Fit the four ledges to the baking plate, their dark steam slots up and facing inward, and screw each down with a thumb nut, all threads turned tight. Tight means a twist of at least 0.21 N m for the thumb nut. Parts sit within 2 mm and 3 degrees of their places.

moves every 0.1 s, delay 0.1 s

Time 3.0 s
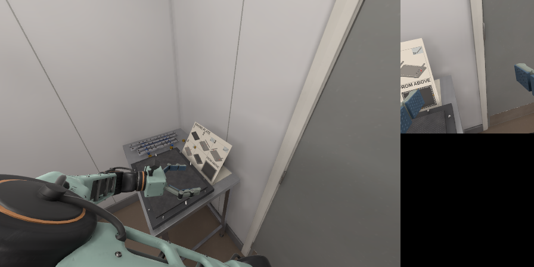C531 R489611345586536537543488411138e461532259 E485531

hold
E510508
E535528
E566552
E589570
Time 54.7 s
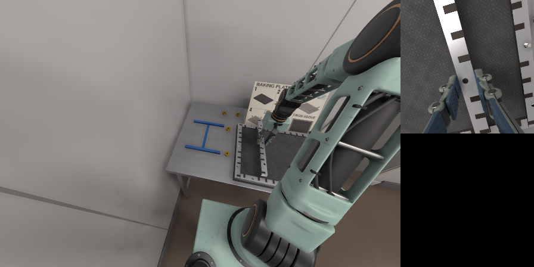C553 R589651351500600500402500521026e567518295 E512552

R554497488
R553497488
R552496488
R552496488e527511491
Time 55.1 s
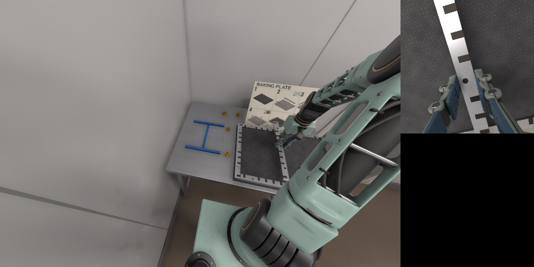C553 R610651347500600499402500521026e575521293 E512552

R553497487e528513491
R552497487e525514493
R552496487e524515494
R553496487e524517494
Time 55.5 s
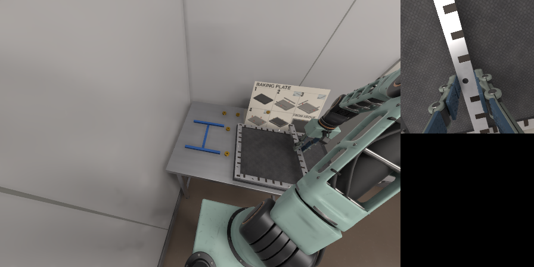C553 R635651341499600499402500521026e589529289 E512552

R553498487e524519495
R550499488
R545498489
R533498492
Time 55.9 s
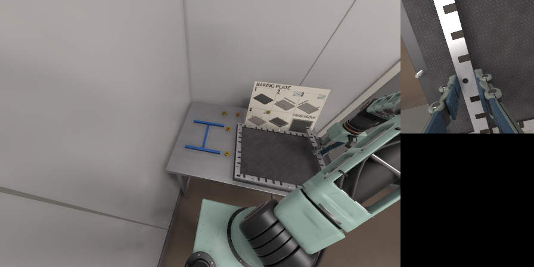C553 R655652336499600499402500521026e597536288 E512552

R523497495
R511497498
R504496499
hold
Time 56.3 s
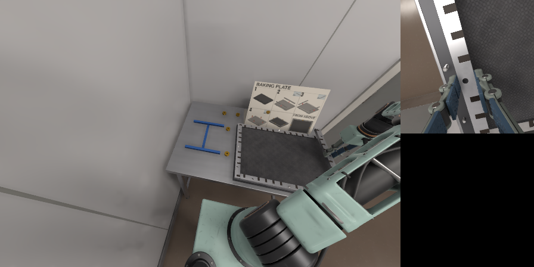C553 R666653333500600500402500522026e602542287 E512552

hold
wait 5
R499495499
hold
hold
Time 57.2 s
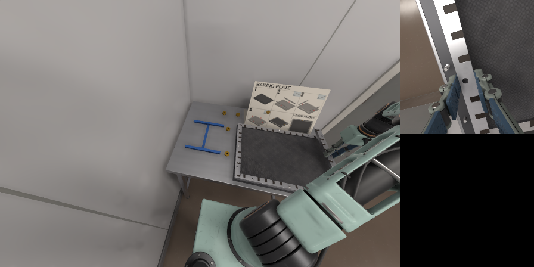C553 R666652333500600500402500522026e602542287 E512552

hold
R505497496
R510497491
R514498487
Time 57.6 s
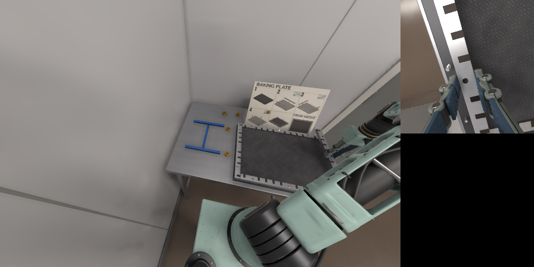C553 R668652331500600500402500522026e603543286 E512552

R513499488
R510500492
R506501494
R502502497500500500500
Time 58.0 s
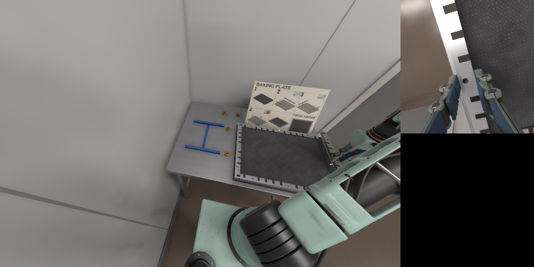C553 R673654327500600500402500522026e606545284 E512552

R500504499
R500505500
R500505500
R499505500
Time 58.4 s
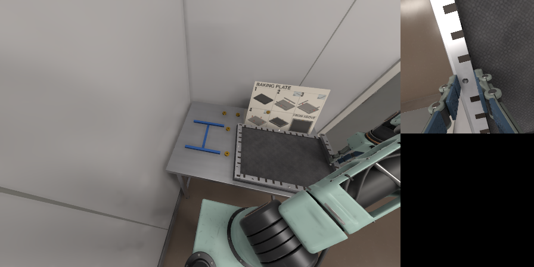C553 R673658327500600500402500522026e607547285 E512552

R499507500
R499508500
R500507500
R500502500
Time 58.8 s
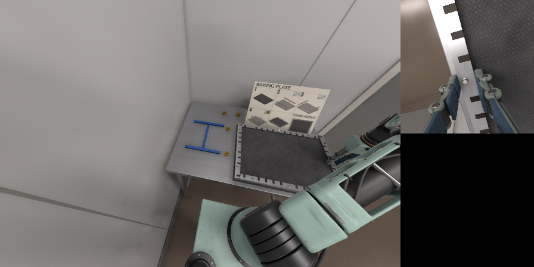C553 R673662327500600500402500522026e608550286 E512552

hold
R499497500
hold
R499500500500500500520
hold
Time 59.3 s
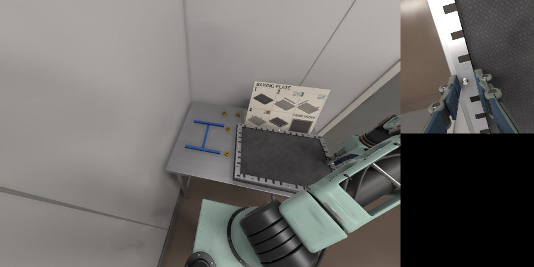C553 R674662327500600500402500522028e608550286 E512552

hold
hold
R500499499
R499488499
